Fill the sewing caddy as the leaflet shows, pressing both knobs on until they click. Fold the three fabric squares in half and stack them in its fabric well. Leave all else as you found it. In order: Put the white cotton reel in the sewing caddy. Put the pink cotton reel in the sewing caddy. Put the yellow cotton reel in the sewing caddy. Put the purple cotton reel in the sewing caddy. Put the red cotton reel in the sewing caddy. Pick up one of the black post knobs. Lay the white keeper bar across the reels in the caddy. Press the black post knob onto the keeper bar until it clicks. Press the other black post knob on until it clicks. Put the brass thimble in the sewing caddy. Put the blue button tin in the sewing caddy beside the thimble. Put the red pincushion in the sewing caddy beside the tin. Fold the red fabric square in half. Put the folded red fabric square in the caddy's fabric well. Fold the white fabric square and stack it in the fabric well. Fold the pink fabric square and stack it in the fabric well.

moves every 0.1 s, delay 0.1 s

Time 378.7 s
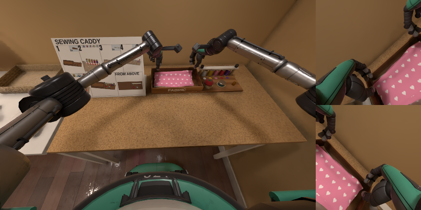C556 R555595388500600508475493597021t515529624i524565625m506564625r490540566l478539560e602547288 L501594385500600509492509401021t515471624i524435625m506436625r490460566l478461559e438556298

R507489473497499500500 L500490474
R508491473 L499492473498500500500e485500497
R508493472498500500500 L499493473497500500500
R508494471497500500500 L499494472497500500500
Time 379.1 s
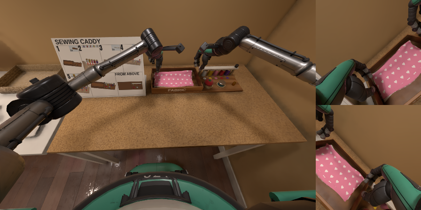C556 R558591376500600505474495596021t515529624i524565625m506564625r490540566l478539560e611544280 L501590374500600506492506401021t515471624i524435625m506436625r490460566l478461559e431556296

R509494471497500500500 L499495472
R509494473 L500495473498500500500
R507495478498500500500 L500495478498500500500
R504496484 L499497484498500500500
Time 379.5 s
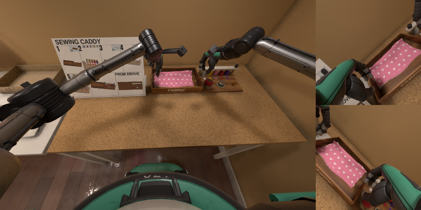C556 R562588364500600503475497597021t515529624i524565625m506564625r490540566l478539560e618542272 L501587362500600504492504400021t515471624i524435625m506436625r490460566l478461559e426558295

R502498492 L499498492
hold
hold
R500500500
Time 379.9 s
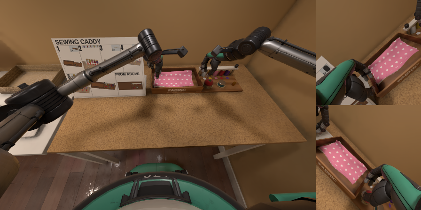C556 R562587361500600502475499597021t515529624i524565625m506564625r490540566l478539560e620541268 L501587359500600503492503400021t515471624i524435625m506436625r490460566l478461559e424558294

R500500499t500497500i500503500m500503500 L500500499t500503500i500497500m500496500
R501499495t500491500i500508500m500509500 L497499494t500509500i500492500m500491500
R503498491499500500500t500486500i500513500m500514500 L494498489499500500500t500514500i500487500m500486500
R505497487499501500500t500483500i500516500m500517500 L490496483t500517500i500484500m500483500
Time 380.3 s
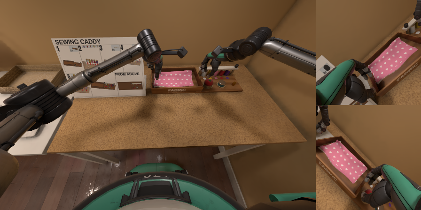C556 R563587360500600501474499597032t515524625i524570625m506570625r490540566l478539560e620541268 L500587358500600502492502400032t515477624i524430625m506430625r490460566l478461559e424558294

R506497483t500483500i500517500m500517500 L487495479499499500500t500518500i500482500m500482500e483498494
R507497481499501500500t500482500i500518500m500517500 L485495477t500518500i500482500m500482500
R507497481499501500500t500482500i500517500m500517500 L486495477499499500500t500517500i500483500m500483500
R507497481499502500500t500483498i500516499m500517500 L485496477498499500500t500516498i499487500m500484500
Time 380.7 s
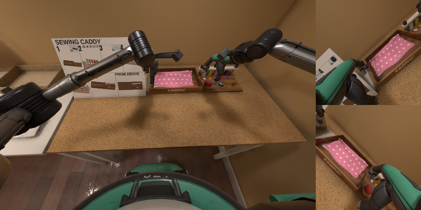C556 R566586353500600500476500597076t515502625i524593626m506592625r490540566l478539560e623539262 L494585349501600502493502400077t515499625i524407625m506407626r490460566l478461559e417558291

R508497482 L484496479
R508497482499501500500i500505499 L482497481i500495499
R507497481 L481498481499499501500
R507498481499501500500 L479498482
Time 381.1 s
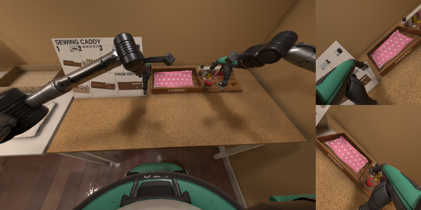C556 R569585345500600499478501598096t515488623i524606624m507606625r490540566l478539560e626536255 L487584340501600500494501400096t515512623i524395625m506394626r490460566l478461559e409559286

R508499482499502500500 L478498484499499500500
R508499482 L477499486499498500500
R508499482500502500500 L476500486
R508499481 L476500486500499500500e477493482
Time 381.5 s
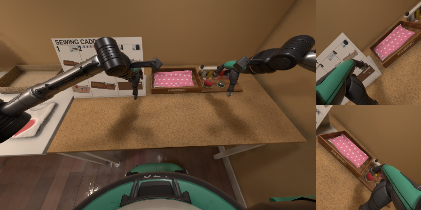C556 R572585337500600499480501598096t515488623i524606624m507606625r490540566l478539560e628533246 L478583333500600500496500400096t515512623i524394624m506394626r490460566l478461559e401559280

R508500481500502500500 L476500485500499500500
R509500482499502500500 L476499486
R509499482499502500500 L477499487499499500500
R507500485 L481500489
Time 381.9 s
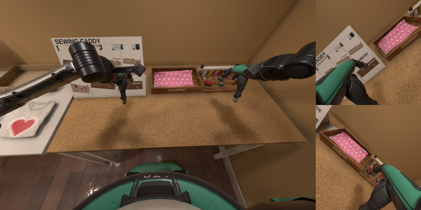C556 R576584329500600499483501599096t515488623i524606624m507606625r490540566l478539560e629529237 L467583327500600500498500400096t515512623i524394624m506394626r490460566l478461559e391556271

R505500490 L486500492500499501500
R502500495 L493500496
hold
L500500500
